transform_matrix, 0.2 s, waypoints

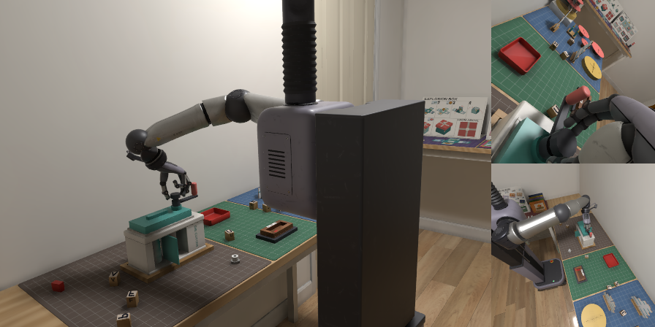R 533 -11 193, 0 0 -100, -16 -99 0, 36, tips 13 15 104, 20 64 105, 5 63 105, -8 34 55. Base. Camera -437 639 552, 69 -68 -23, -71 -70 -5
matrix: 0.987 -0.163 -0.001 0.533 -0.163 -0.987 0.000 -0.011 -0.001 0.000 -1.000 0.193; gripper: 0.036; thumb: 0.013 0.015 0.104; index: 0.020 0.064 0.105; middle: 0.005 0.063 0.105; ring: -0.008 0.034 0.055
base: 0.000 0.000 0.000

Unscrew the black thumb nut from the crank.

matrix: 0.991 -0.137 -0.002 0.533 -0.137 -0.991 0.000 -0.011 -0.002 0.000 -1.000 0.193; gripper: 0.028; thumb: 0.013 0.019 0.104; index: 0.020 0.059 0.105; middle: 0.005 0.059 0.105; ring: -0.008 0.034 0.056
